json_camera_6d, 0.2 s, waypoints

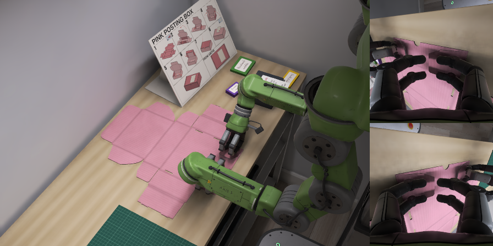R 155 107 1614, -28 92 29, -41 15 -90, 17, tips 18 -16 129, 18 18 130, -18 18 130, -18 -17 130. L 97 180 1548, 28 19 94, -42 91 -6, 18, tips 18 16 129, 18 -18 130, -18 -18 130, -18 18 131. Base. Camera 1287, 0 -67 -74
{"right": {"position": [0.155, 0.107, 1.614], "rotation": [0.866, 0.372, -0.334, -0.412, 0.154, -0.898], "gripper": 0.017, "thumb": [0.018, -0.016, 0.129], "index": [0.018, 0.018, 0.130], "middle": [-0.018, 0.018, 0.130], "ring": [-0.018, -0.017, 0.130]}, "left": {"position": [0.097, 0.180, 1.548], "rotation": [0.866, 0.373, -0.334, -0.415, 0.908, -0.063], "gripper": 0.018, "thumb": [0.018, 0.016, 0.129], "index": [0.018, -0.018, 0.130], "middle": [-0.018, -0.018, 0.130], "ring": [-0.018, 0.018, 0.131]}, "base": [0.000, 0.000, 0.000]}

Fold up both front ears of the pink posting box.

{"right": {"position": [0.156, 0.109, 1.616], "rotation": [0.866, 0.364, -0.343, -0.417, 0.148, -0.897], "gripper": 0.025, "thumb": [0.018, -0.023, 0.131], "index": [0.018, 0.021, 0.130], "middle": [-0.018, 0.021, 0.130], "ring": [-0.018, -0.023, 0.132]}, "left": {"position": [0.098, 0.183, 1.548], "rotation": [0.866, 0.368, -0.340, -0.410, 0.910, -0.060], "gripper": 0.025, "thumb": [0.018, 0.022, 0.131], "index": [0.018, -0.021, 0.130], "middle": [-0.018, -0.021, 0.130], "ring": [-0.018, 0.024, 0.132]}, "base": [0.000, 0.000, 0.000]}
